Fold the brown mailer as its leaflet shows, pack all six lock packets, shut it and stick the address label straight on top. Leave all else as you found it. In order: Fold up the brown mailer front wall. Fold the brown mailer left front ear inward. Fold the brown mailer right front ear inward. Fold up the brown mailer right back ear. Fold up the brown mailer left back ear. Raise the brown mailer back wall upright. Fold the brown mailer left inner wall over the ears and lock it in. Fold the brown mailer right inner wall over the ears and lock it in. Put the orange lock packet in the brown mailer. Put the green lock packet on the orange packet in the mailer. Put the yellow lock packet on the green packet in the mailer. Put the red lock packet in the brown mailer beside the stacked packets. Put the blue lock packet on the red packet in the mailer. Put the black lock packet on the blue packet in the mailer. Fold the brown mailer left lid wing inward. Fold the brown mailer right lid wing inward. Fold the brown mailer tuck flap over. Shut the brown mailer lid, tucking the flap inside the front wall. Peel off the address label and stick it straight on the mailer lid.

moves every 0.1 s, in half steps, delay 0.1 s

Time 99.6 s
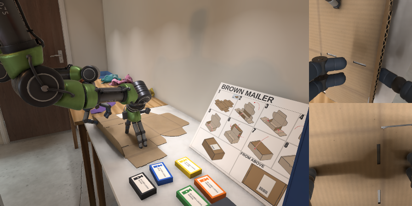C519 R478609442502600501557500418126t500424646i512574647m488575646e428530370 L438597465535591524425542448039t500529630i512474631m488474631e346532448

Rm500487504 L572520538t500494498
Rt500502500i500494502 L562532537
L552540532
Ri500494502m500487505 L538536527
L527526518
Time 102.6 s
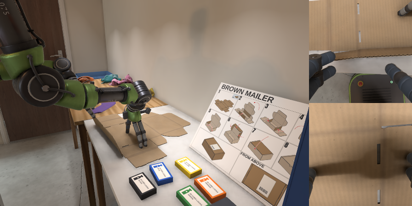C519 R478609443502600501556499417126t500424645i512574646m488575646e428530370 L424586465537591521550500413072t500545645i512456647m488456646e319524434

Rm500483506 L472504503443384469500
L475504503452402475500
Rt500507503m500482506 L484502501469436483500
Ri500494503 L493502501486468492500
hold
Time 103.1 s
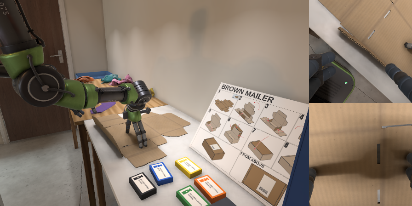C519 R478609443502600501556499417126t500425645i512574646m488575646e428530370 L419586465539590516588468466072t500545645i512456647m488456646e308517428

L501502501
hold
Ri500494502
Rm500481505 L508518506
L518548513
L528576523500502500500
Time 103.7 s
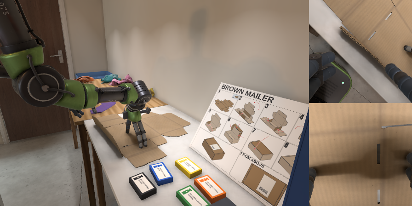C519 R478609443502600501556499417126t500424645i512574647m488575646e428530370 L419588465540590517589467469072t500545645i512456647m488456646e307516428

L535594527500504500500
Rt500507503 L540580534500506500500
Rm500481506 L547548541501508501500
L558512544504512504500
Rt500508503 L572488538507518507500
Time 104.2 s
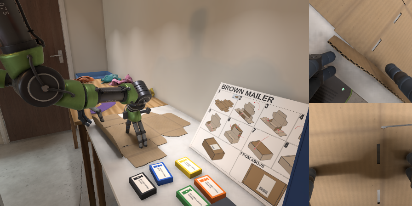C519 R478609443502600501556499417126t500424645i512574647m488575646e428530370 L426601471540590516588467466072t500545645i512456647m488456646e318523430

Rm500480506 L581480521508530511500
L585480497510544518500
Ri500494502 L579486472507556527500i500502500
L569496448504566535500
L562504441499568538500i500503500
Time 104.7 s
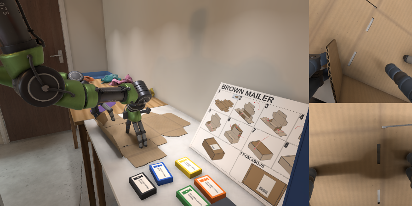C519 R478609443502600501556499417126t500425645i512574647m488575646e428530370 L441598472534593512579478443073t500545645i512454647m488456646e332529438

L562508443497564537500m500501500
Rm500479506 L552512445494554531500m500503500
L534518438492542525500m500504500
L510522436492528517500m500505500
L496520442
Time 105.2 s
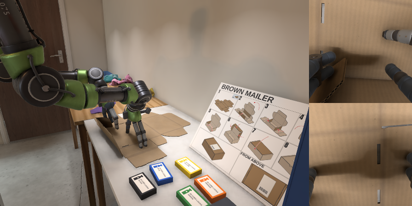C519 R478609443502600501556499417126t500425645i512574647m488575646e428530370 L450601460515599500555492417073t500545645i512456647m488454646e351532448

L489516458496506504500m500504501
L490510473
Rm500478506 L499502499
L514488528501496499500m500502500
L514476562
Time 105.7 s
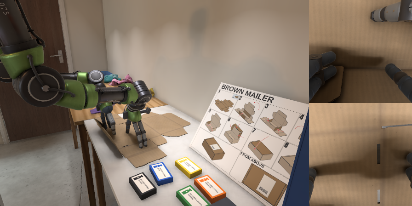C519 R478609443502600501556499417126t500425645i512574647m488575646e428530370 L449603454512599498552492415071t500545645i512456647m488457647e352532449

L497466593501494499500
Rt500508503 L475452596
L455432574500496500500m500498500
Rm500478506 L449412540
Rt500509503 L452396509
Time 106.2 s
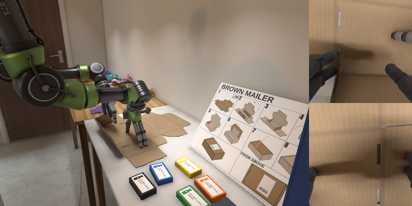C519 R478609443502600501556499417126t500425645i512574647m488575646e428530370 L446594469514599498554491416071t500545645i512456647m488458647e352532449

L465406493
Rm500477506 L479438490
hold
hold
hold
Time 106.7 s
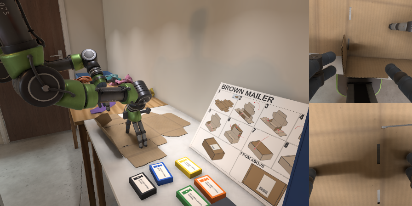C519 R478609443502600501556499417126t500425645i512574647m488575646e428530370 L440580468514599499555492417072t500545645i512456647m488457647e347532446

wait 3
Rt500509504
L504502501
Rm500476506
hold
hold
Ri500494501
Rt500510504
hold
R492512494t500512501i500490501m500485502 L511510506500500503500
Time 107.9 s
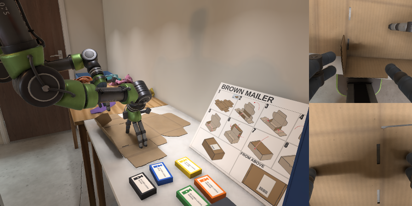C519 R478609443502600501556499417126t500424645i512573646m488574646e428530370 L441580468513599499554492417072t500545645i512456647m488457647e347532446

R492482494t500513500i500486500m500486500 L533528516501500507500
R492452492501498501500 L552546527503500511500
R493422487504502499500t500512500i500487500m500487500 L564556532503498514500
R493404479508510492500t500512500i500487500m500488500 L562562531503498514500
R482404465511520486500t500512500i500487500m500488500 L557568525503498514500
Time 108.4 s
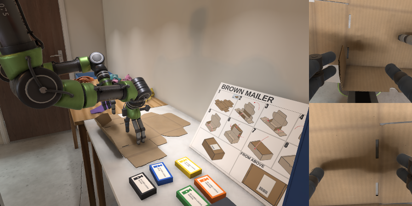C519 R478604442502600501557500418104t500438646i512558646m488560647e426531368 L447586472508600500555495417072t500545645i512456647m488457647e355532450

R472414452517532483500t500512500i500494500m500488500 L542578520
R462426439521540482500t500505500i500494500m500495500 L527586513503500506500
R452446432525546483500t500505500m500495500 L513586507
R442466425531548486500t500505500i500495500m500496500 L506574503
R435484421534550489500t500516499i500488500m500487500 L501560501
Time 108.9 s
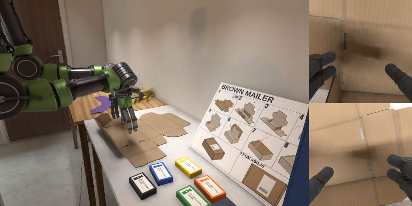C519 R473588433513599510540504408077t500451646i512546646m488546647e410532352 L455601476501600501556500417072t500545645i512456647m488457647e367531455

R431494419537552491500t500503500i500497500m500497500 L500548500
R429500418535552493500t500498500i500502500m500502500 L499536499
R429504421535552493500 L496528499i500499500
R443506432528544494500
R465504456518528496500
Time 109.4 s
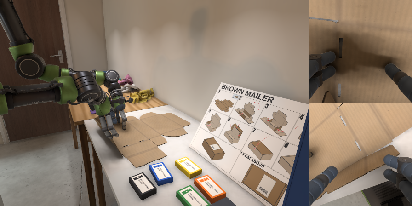C519 R460586418525593527508525404069t500456646i512542646m488542647e385523330 L456608476502600502556501417072t500545645i512456646m488456646e370530456

hold
R497502494 Li500501501
Lt500501501
hold
Lm500501502
